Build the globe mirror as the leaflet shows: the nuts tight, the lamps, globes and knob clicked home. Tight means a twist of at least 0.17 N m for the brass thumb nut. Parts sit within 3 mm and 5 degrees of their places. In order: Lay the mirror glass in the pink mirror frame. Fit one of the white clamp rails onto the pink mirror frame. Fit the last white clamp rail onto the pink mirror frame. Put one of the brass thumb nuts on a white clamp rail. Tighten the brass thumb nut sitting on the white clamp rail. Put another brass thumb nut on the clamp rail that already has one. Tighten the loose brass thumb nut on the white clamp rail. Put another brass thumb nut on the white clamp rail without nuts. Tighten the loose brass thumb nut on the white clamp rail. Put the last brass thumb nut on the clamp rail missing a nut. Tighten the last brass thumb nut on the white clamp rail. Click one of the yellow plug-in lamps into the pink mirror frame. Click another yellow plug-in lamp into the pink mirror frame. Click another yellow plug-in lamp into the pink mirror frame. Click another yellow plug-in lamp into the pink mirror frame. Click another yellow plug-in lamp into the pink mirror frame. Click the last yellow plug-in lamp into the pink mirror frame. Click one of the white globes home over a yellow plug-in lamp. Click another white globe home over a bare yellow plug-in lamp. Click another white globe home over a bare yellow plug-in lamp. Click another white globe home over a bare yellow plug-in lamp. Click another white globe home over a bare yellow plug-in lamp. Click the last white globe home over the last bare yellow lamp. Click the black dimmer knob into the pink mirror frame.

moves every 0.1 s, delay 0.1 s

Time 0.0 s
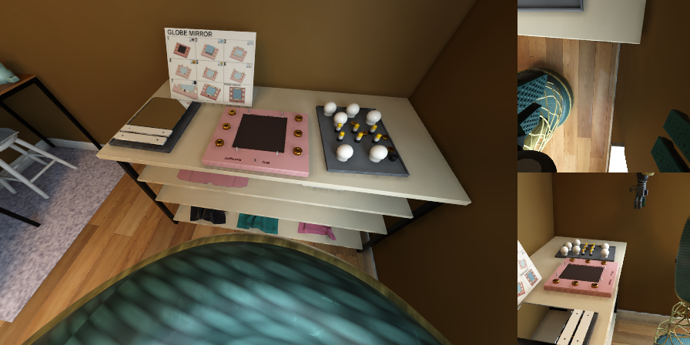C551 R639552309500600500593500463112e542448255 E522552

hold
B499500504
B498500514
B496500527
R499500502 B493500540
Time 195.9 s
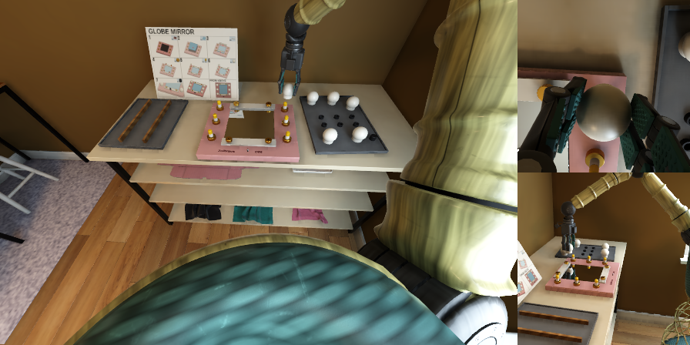C551 R529601445500600500596500473048e571483349 E481552

hold
R497501489
R493502479
R493500481
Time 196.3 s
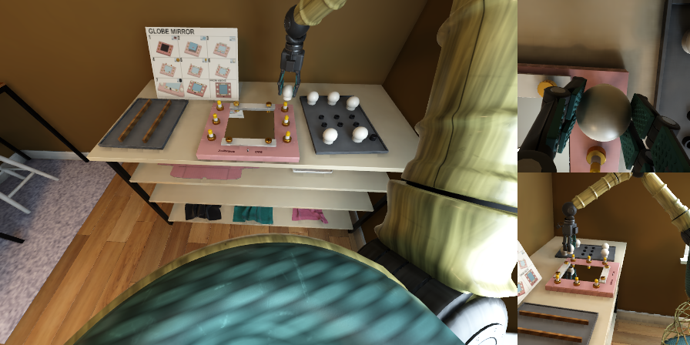C551 R528602440500600500596500473048e571481347 E481552

R496500489
R499504496
R500505499
R499506500
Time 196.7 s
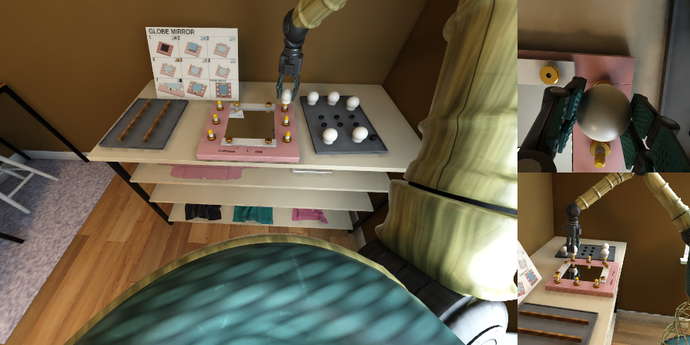C551 R527603438500600500596500473048e570480346 E481552

R499508500
R499515500
R500520499
R500521500e500509508
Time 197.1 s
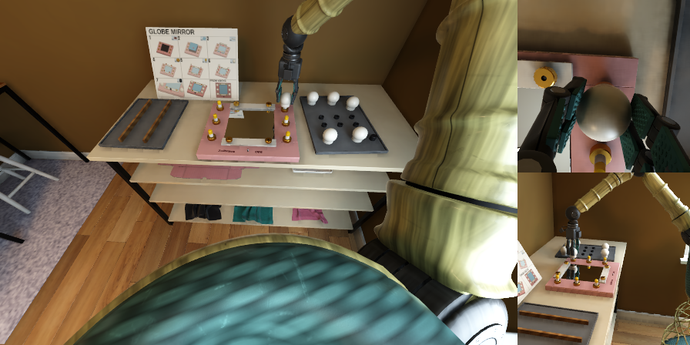C551 R527609438500600500596500473048e569482349 E481552

R500519500e500508508
R500516500e499507507
R500512500e499505505
R500512500e499505504
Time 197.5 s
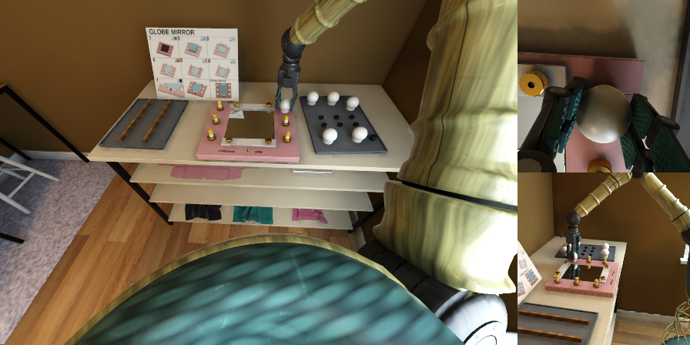C551 R527614439500600500596500473047e569485352 E481552

Re499504503
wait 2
R500505500
R500498500
R500497500
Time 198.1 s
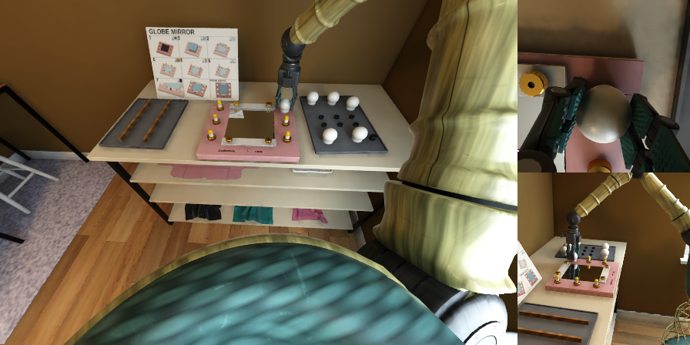C551 R527613438500600500596500473047e569484350 E481552

hold
hold
hold
R500489500
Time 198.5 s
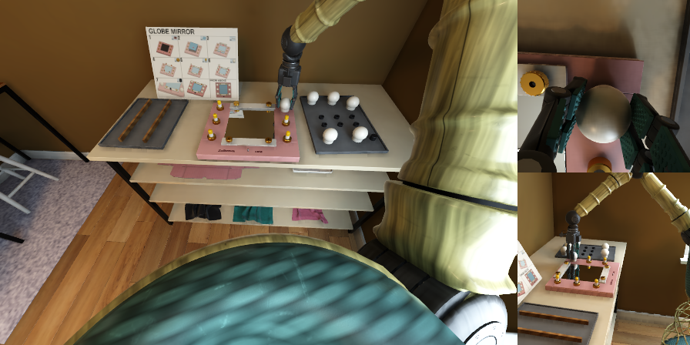C551 R527613438500600500596500473047e569484350 E481552

R500478500
R500467499e505487487
R499462496e506485484
R500466485e507482478
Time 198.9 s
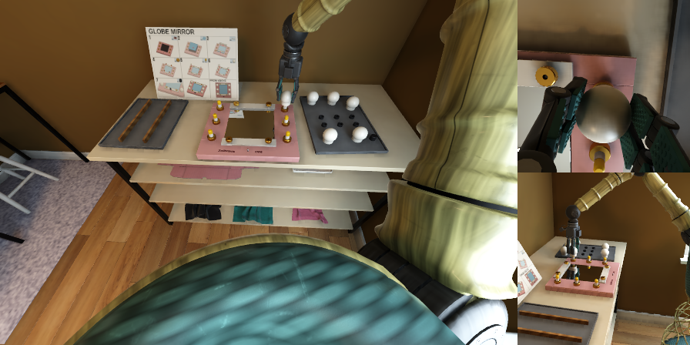C551 R527603438500600500596500473047e570481347 E481552

R501476473e508480474
R502492466e508482477
R502507466e506488484
R501517474e502494492
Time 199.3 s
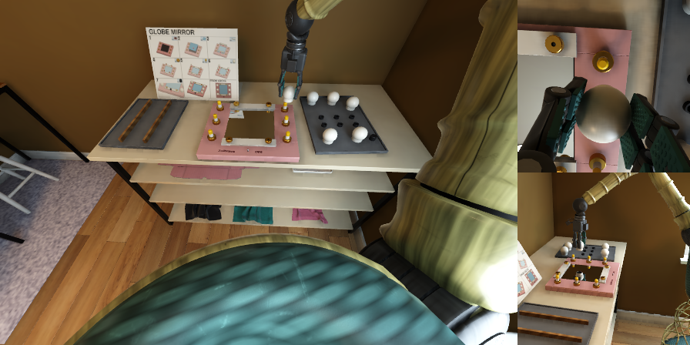C551 R528596424500600501596500473047e574472336 E481552

R500516484e500499498
R499509492
hold
hold
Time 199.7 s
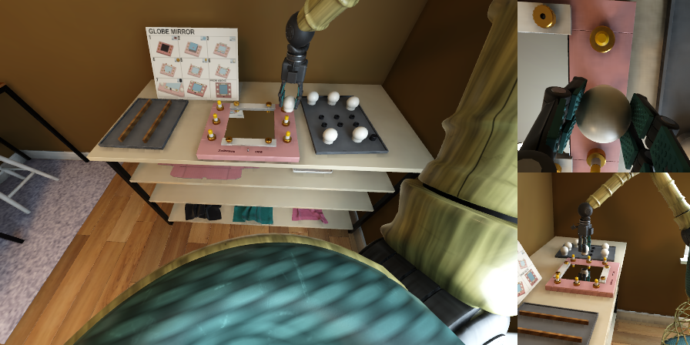C551 R528601420500600500596500473047e574471335 E481552

R500500500
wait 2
R497502489
R495504480
R495502482
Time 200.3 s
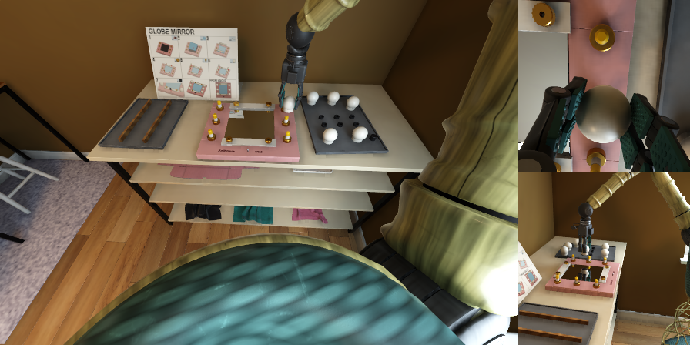C551 R527601418500600500596500473047e574471334 E481552

R497501489
R498504496
R499505499
R499506500
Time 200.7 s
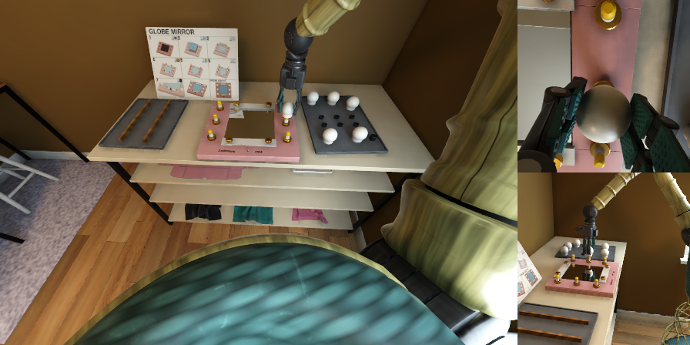C551 R526603413500600500596500473047e573469332 E481552

R500508500
R500515500
R500520500e498508511
R499521500e498508511
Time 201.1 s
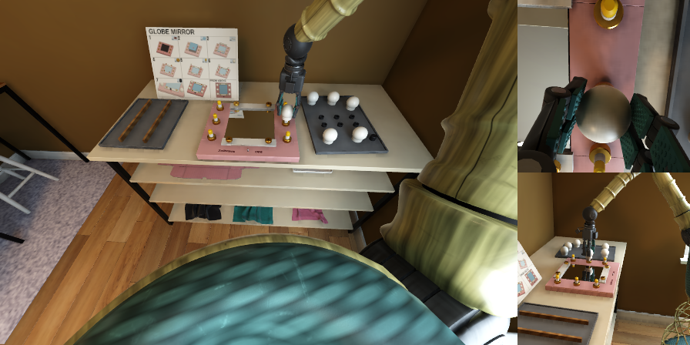C551 R526607413500600500596500473047e572470334 E481552

R500519500e497507510
R500516500e496506508
R500513500e497505507
R500513500e498505507
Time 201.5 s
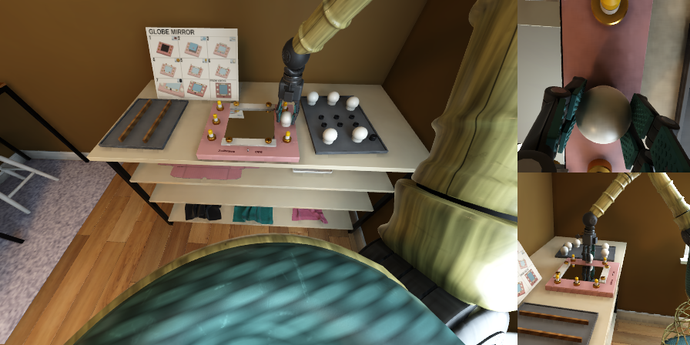C551 R526614414500600501596500473047e570473339 E481552

Re498505506
R500513500
hold
R500512500
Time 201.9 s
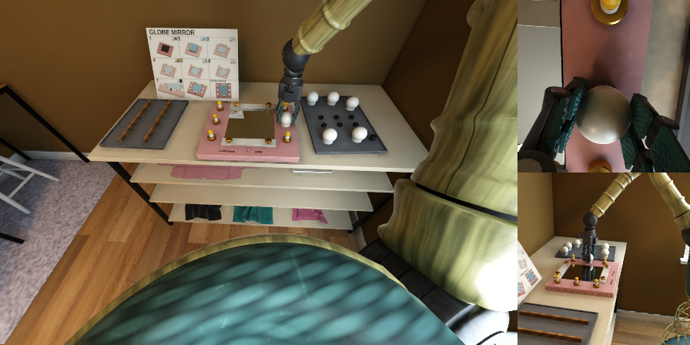C551 R526614414500600500596500473047e570473339 E481552

R500505500
R500499500
R500497500
hold
